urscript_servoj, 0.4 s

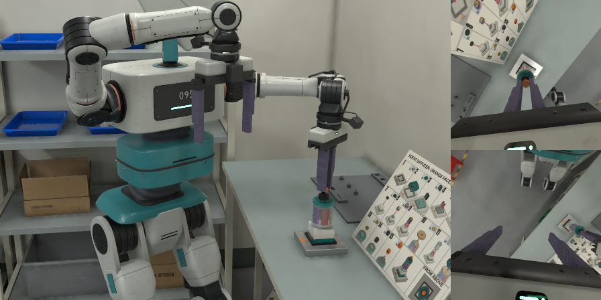R joints 133 22 -104 84 -51 98 -120, 431 -92 1166, 0 0 -100, 0 100 0, 128. L joints 89 50 -80 103 92 -99 -115, 458 240 964, 0 0 -100, 20 -98 0, 19. Torso joints 349. Base. Camera 1350 -830 1514, -74 60 -31, 62 78 1
servoj([2.3180, 0.3866, -1.8087, 1.4680, -0.8962, 1.7121, -2.0960]) # right
rq_move(0) # right
servoj([1.5580, 0.8690, -1.3973, 1.7976, 1.6003, -1.7311, -2.0124]) # left
rq_move(217) # left
set_torso([0.349])
set_base([0.000, 0.000, 0.0000])

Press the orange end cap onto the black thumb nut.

servoj([1.5419, 0.8722, -1.4030, 1.8000, 1.5865, -1.7158, -2.0155]) # left
rq_move(236) # left
set_base([0.000, 0.000, 0.0002])
